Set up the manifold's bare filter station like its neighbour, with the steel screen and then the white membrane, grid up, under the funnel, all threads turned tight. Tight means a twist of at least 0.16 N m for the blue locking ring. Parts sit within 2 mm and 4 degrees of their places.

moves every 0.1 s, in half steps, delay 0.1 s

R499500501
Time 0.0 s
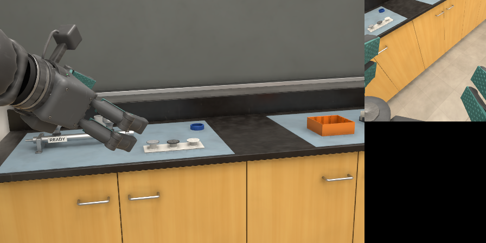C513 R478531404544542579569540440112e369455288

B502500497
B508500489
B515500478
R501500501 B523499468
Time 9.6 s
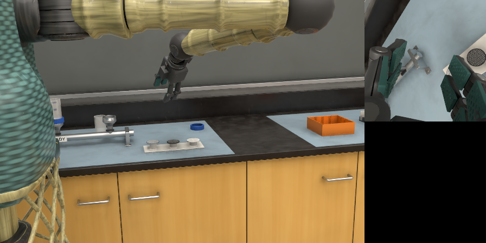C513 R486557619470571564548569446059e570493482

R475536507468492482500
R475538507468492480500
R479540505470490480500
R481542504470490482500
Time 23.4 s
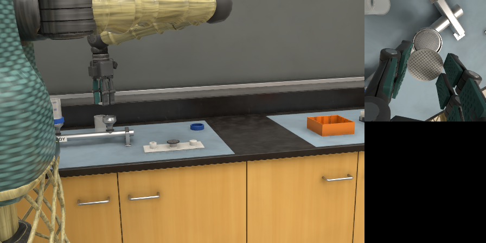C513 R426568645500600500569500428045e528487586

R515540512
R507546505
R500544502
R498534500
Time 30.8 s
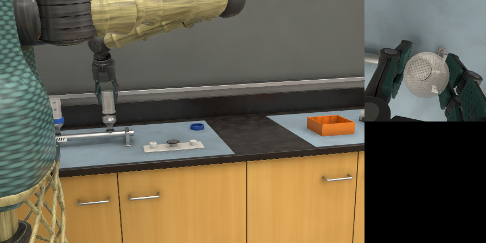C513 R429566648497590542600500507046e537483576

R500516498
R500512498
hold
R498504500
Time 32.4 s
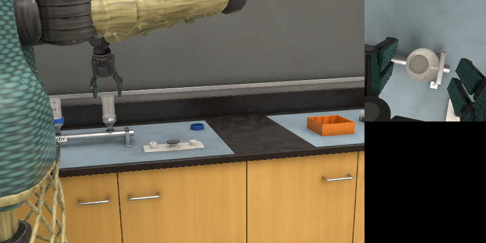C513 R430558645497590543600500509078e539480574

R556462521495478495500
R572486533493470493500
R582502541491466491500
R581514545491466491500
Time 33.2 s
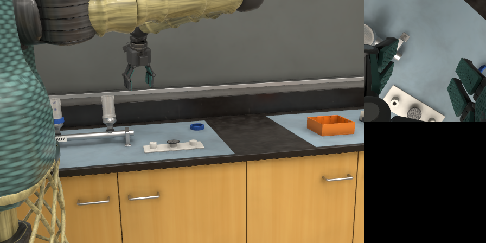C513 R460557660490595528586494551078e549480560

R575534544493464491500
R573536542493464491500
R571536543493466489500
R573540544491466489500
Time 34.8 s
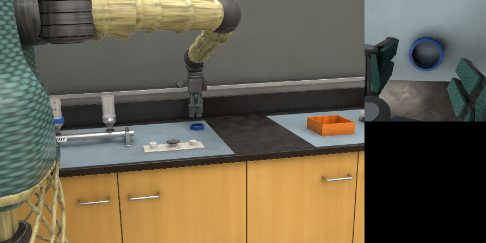C513 R514593692500600500510500600078e534495580

R498498498
R498502500
R502516502
R504532502
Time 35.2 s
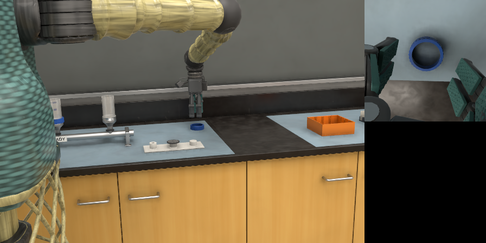C513 R514594692500600500510500600078e534495580

R504546502
R500550500
R498542500
R498530500
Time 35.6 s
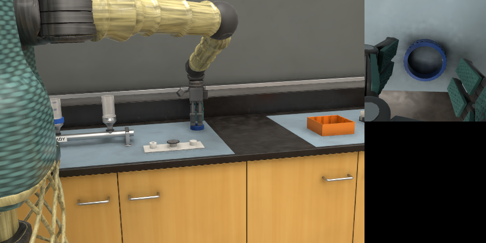C513 R515605692500600500510500600078e531500582

R498514498
R498504498
hold
hold
R498498500500500500476
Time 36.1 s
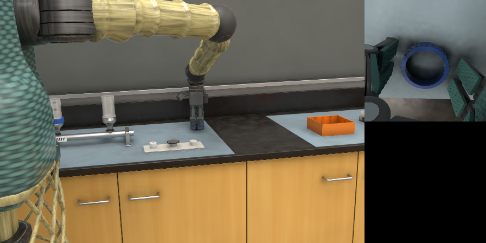C513 R515607692500600500510500600078e531501583

hold
hold
hold
R495488495
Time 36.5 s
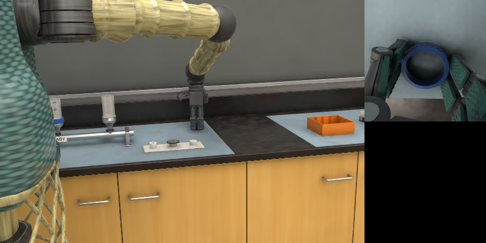C513 R514606692500600500510500600058e531501583

R487466492500496498496
R472446484500488498500
R453434476500476498500
R441432470502466498500
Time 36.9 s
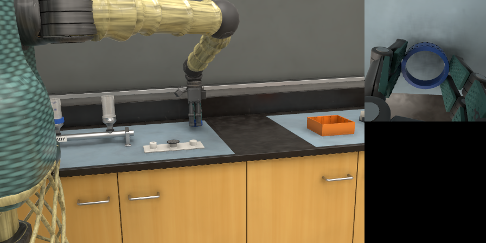C513 R512600691501600501505499600057e533497581

R436432468502464498500
R434436465500462500500
R434440465500462500500
R430440465502462498500e514476482
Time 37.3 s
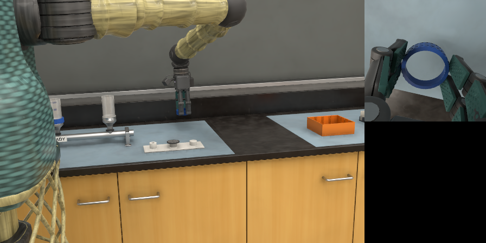C513 R499586684502600503479497598057e538489576

R428442463502462498500e512484485
R426444462500462498500
R426450462500464498500
R424452462500464498500
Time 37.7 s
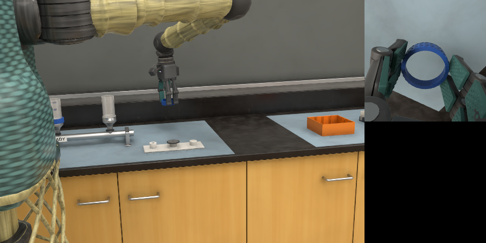C513 R484574676502600506452496588057e541484572

R424452460502462498500
R422454460502462498500
R421458458500462498500
R418462459500462498500
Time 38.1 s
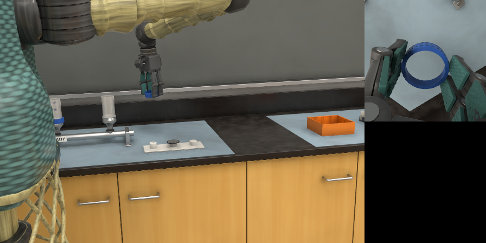C513 R468564667502600508430496571057e541479572

R418466459500462500500e489486511
R421470458502464500500e489490511
R419474457502464498500e484488516
R417480455502462498500e477488523
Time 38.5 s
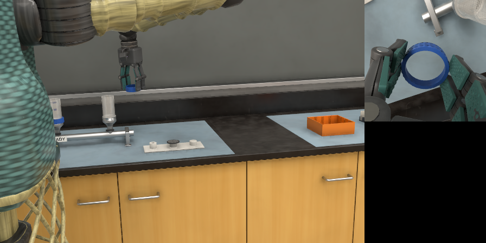C513 R450556658501599510413496548057e538476574

R415490457500464498500e474492527
R426502462500468498500
R445516471502474498500
R468516482502482500500
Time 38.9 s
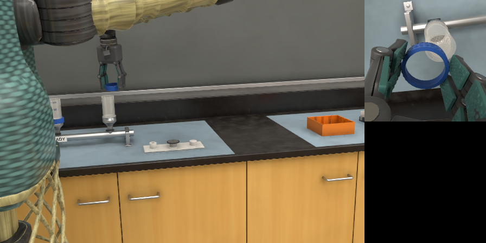C513 R433554649501599512403498523057e533473579

R489508493
hold
hold
hold
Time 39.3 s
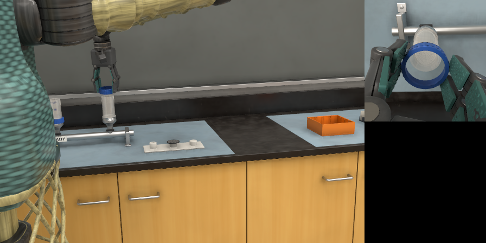C513 R429556646499599513401498515057e531474581

R498512500
R500522500
R500526500
R500520500
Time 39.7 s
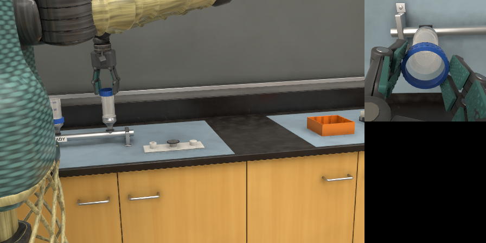C513 R429559646500599513401498515057e531475581

R500516498
R498512500
R498510502498500500500
R499506504494500499500
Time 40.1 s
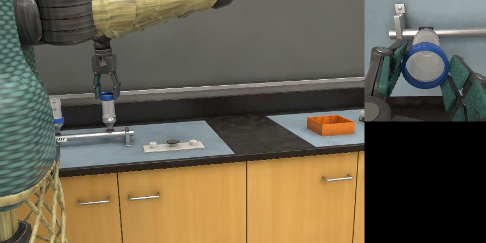C513 R429563647499599513401497515057e531476582

R499506504492500501500
R498506500490500501500
R498504498
hold
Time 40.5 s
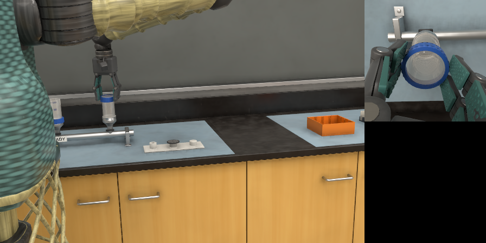C513 R429564647499600507401498516057e529477583

hold
hold
R498510500496500499500
R500526500490500499500
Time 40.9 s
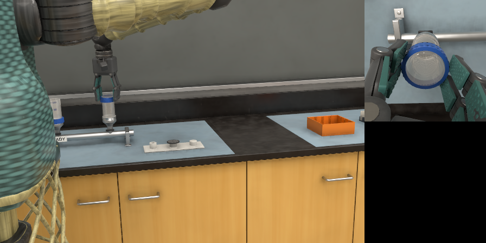C513 R429565647499600506401498516057e529477584

R500542500490500499500e490526513
R500550500
R500550498498500500500
R500544498
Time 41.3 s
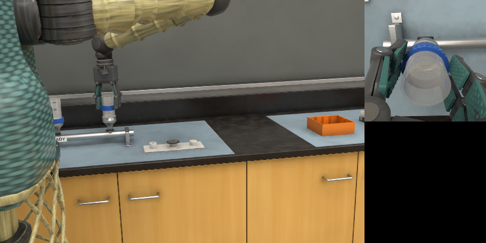C513 R429574647500600500401500516057e527481586

R498534500
R498524500500502500500
R498512498500516500500
R501504496500534498505
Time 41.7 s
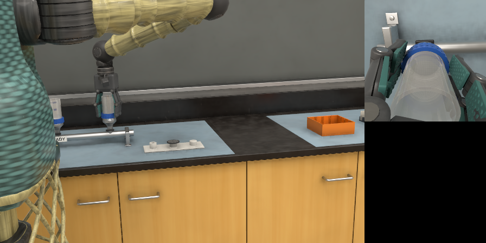C513 R429581647500600500402500518058e526484587

R500502498500562500500
R500502498500588500500e502504498
R500502498500600500500
R501502496500600500500
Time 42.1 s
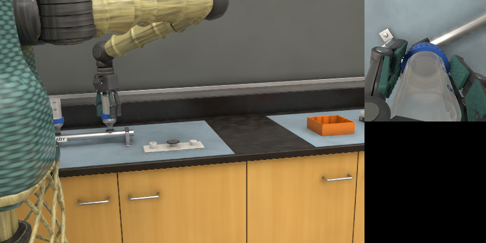C513 R429581647500600500423500564057e526484587

R501502496500600500500e500506500
R500502498500602500500
R500502498500602500500
R500502498500604500500e502506498
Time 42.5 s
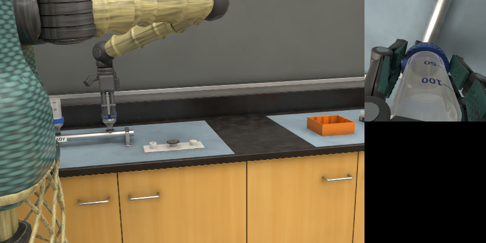C513 R429581647500600500488500599057e526485587

R500502498500602500500
R500502498500600500500
R500502498500600500500
R500504498500602500500e500506500
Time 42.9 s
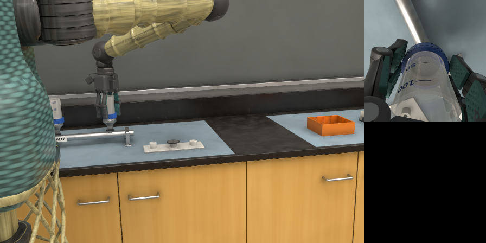C513 R429581647500600500560500580057e526485587

R500504498500602500500
R500504498500602500500
R500504498500602500500e498506502
R500504498500600500500
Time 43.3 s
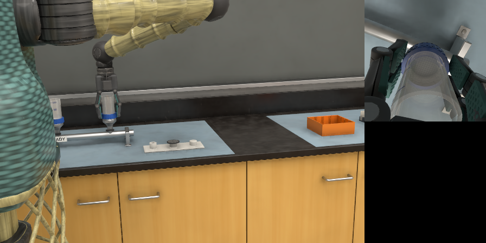C513 R429581647500600500599500516057e526485587

R500504498500602500500
R500504498500602500500e500508500
R500504498500600500500
R500504498500602500500
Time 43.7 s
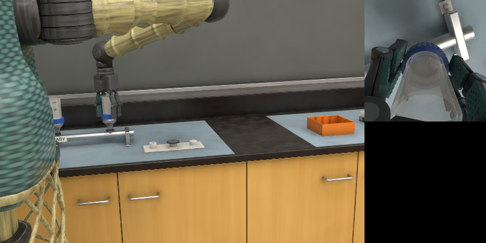C513 R429581647500600500583500444057e526486587

R500504498500596500500e500506500
R500504498500560500500
hold
hold
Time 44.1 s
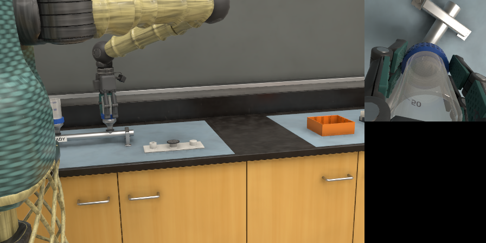C513 R429581647500600500541500409057e526487587

hold
R500504498500500500514
hold
hold
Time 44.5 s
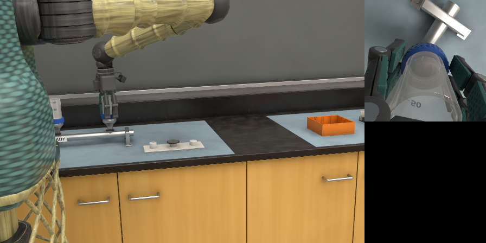C513 R429582647500600500541500409069e526487587

hold
R498496500500478500500
R498498500500436500500
R498500500500406500500e500500500
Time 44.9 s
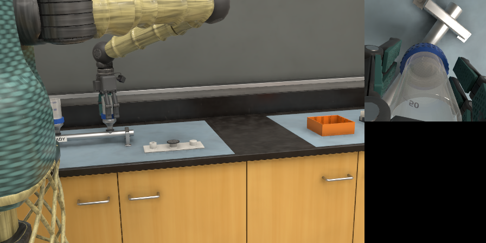C513 R429581647500600500553500415072e526487587

R500500500500398500500
R500498500500398500500
R498498500500396500500e498498502
R498498498500398500500
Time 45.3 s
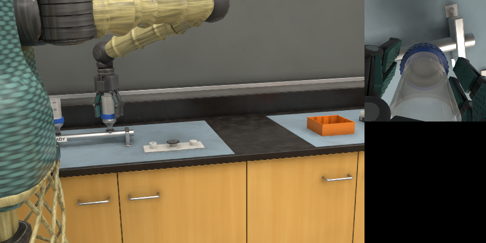C513 R429582647500600500597500476072e526486587

R498500498500396500500
R500500500500396500500e500500500
R500498500500396500500
R500498500500396500500
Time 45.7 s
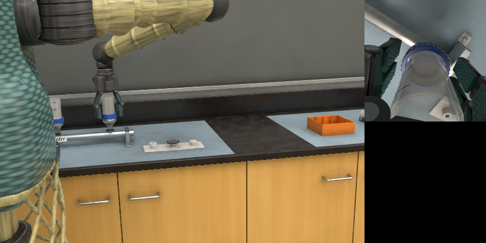C513 R429582647500600500585500552072e526486587

R498498500500398500500e500500500
R498500500500398500500
R498500500500396500500
R498498500500396500500e498500502
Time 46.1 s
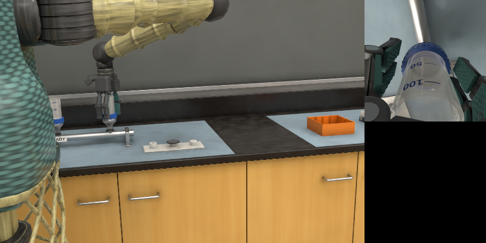C513 R429581647500600500524500597072e526485587

R498500498500396500500
R500500498500398500500
R500498500500396500500e502500498
R498498500500398500500
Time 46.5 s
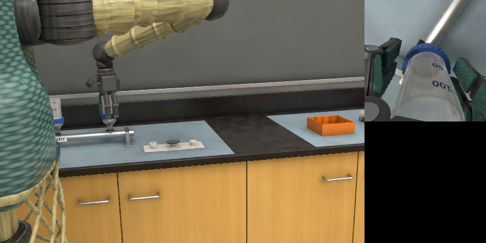C513 R429581647500600500448500586072e526485587

R500500500500398500500
R500500500500398500500e500498500
R498500500500398500500
R498500500500398500500
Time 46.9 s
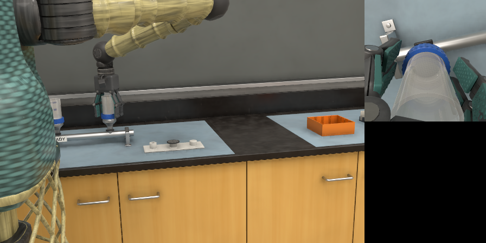C513 R429581647500600500401500515072e526484587

R498498500500396500500e498502502
R498498500500396498500
R500500498500414500500
R500500498500454500500
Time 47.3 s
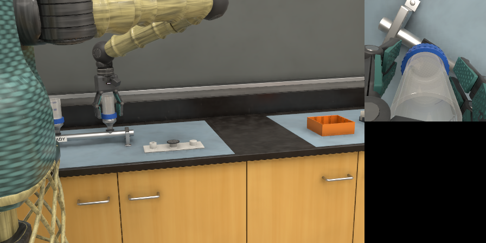C513 R429581647500600500413500450072e526484588

hold
R498498500
hold
R498500500500500500482
hold
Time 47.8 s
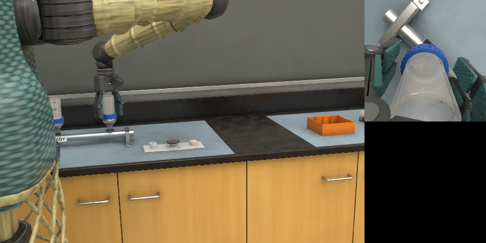C513 R429581647500600500420500440072e525484588

hold
hold
R500500500500516500500
R500500500500556500500e500506500
